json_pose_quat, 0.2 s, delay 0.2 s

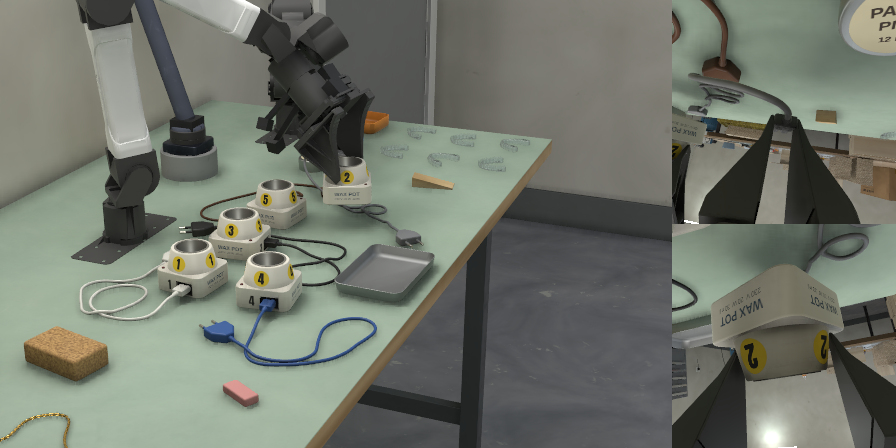R 347 -114 88, 73 -10 -67, 14 99 0, 67. L 255 56 61, 68 -18 -71, 26 97 0, 16. Camera 977 -1634 659, -36 85 -37, 92 39 0
{"right": {"position": [0.347, -0.114, 0.088], "rotation": [0.404, 0.064, 0.912, -0.026], "gripper": 0.067}, "left": {"position": [0.255, 0.056, 0.061], "rotation": [0.376, 0.118, 0.918, -0.051], "gripper": 0.016}}

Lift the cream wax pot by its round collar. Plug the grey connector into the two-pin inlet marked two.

{"right": {"position": [0.340, -0.095, 0.093], "rotation": [0.398, -0.007, 0.917, -0.004], "gripper": 0.057}, "left": {"position": [0.275, 0.074, 0.070], "rotation": [0.375, 0.245, 0.888, -0.104], "gripper": 0.006}}
